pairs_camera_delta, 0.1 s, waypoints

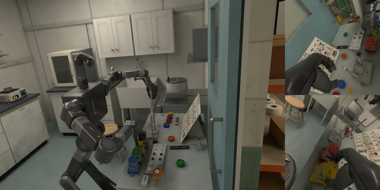R -25 342 1421, 11 94 32, 36 -33 87, 47, tips 13 17 124, 24 78 125, 6 79 125, -10 43 56, -22 42 51. L 77 20 1689, 10 94 31, -59 -20 78, 27, tips 15 -26 125, 24 -67 125, 6 -68 125, -10 -40 66, -21 -39 60. Base. Camera 867, -10 -94 -32

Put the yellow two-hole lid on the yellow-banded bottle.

R: position x=+1 y=+1 z=+3 rotation rx=+3.8 ry=+35.3 rz=+11.9 grip=-14 thumb thumb_x=+3 thumb_y=+32 thumb_z=-9 index index_x=-2 index_y=-16 index_z=-3 middle middle_x=+0 middle_y=-17 middle_z=-5 ring ring_x=+0 ring_y=+0 ring_z=+0 little little_x=+0 little_y=+0 little_z=+0 | L: position x=+0 y=+0 z=+0 rotation rx=+0.0 ry=-0.5 rz=-0.1 grip=+1 thumb thumb_x=+0 thumb_y=+0 thumb_z=+0 ring ring_x=+0 ring_y=+0 ring_z=+0 little little_x=-1 little_y=+0 little_z=-1 | base forward=+0 left=+1 turn_left=+0.0
